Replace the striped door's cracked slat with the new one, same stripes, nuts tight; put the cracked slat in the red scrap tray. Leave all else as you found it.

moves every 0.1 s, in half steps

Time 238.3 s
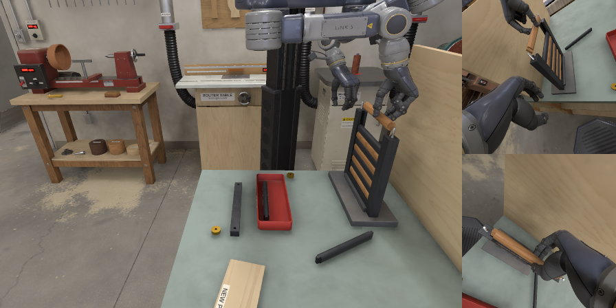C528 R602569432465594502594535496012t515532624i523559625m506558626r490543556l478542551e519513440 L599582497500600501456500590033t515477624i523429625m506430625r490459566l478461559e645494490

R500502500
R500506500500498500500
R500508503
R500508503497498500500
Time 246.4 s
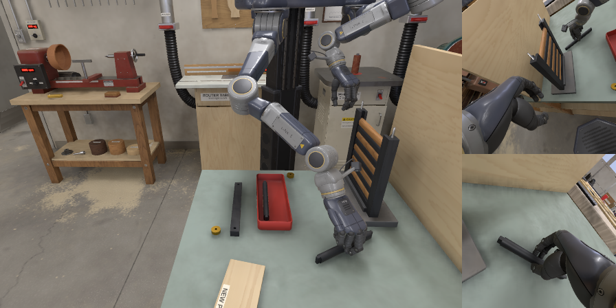C528 R570639382500600501542501409015t515531625i524560626m506561625r490540566l478539559e507559457 L599582497500600501456500590033t515477624i523429625m506430625r490459566l478461559e645494490

Rt501511498i499494499m500499499r500500499l501500500
Rt502519495i499490498m500496497r500500497l501501498
Rt502524492i498488496m500492496
Rt502522493i498487496r500500497l501500497
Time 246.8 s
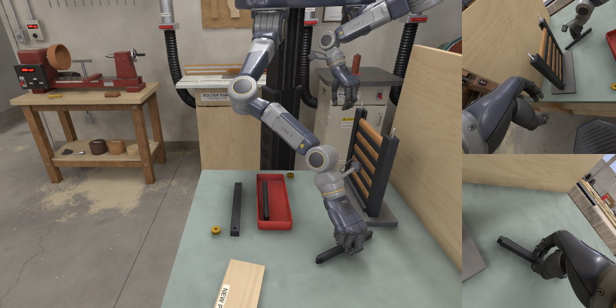C528 R570639382500600501542501409012t515533624i524560626m506561625r490540564l479540558e507559457 L599582497500600501456500590033t515477624i523429625m506430625r490459566l478461559e645494490

R501496502t502521493m499491496r500500497l501500498
R500478503l500500498e491488495
R501454504r500500497l500500498e481480492
R502426509500498500500e472472494
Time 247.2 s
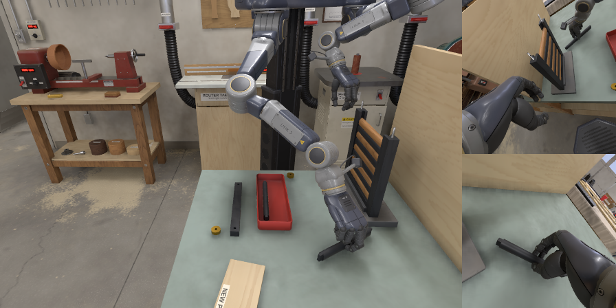C528 R570635382500600501542501409012t514533625i524559626m506561625r490540561l479540555e505557456 L599582497500600501456500590033t515477624i523429625m506430625r490459566l478461559e645494490

R502406519500494503500t503521492r500501497l500501498e465462495
R505404537501486504500e461458496
R506410555505480506500r500501498l500501498e460456499
R507414566506474508500e463454499
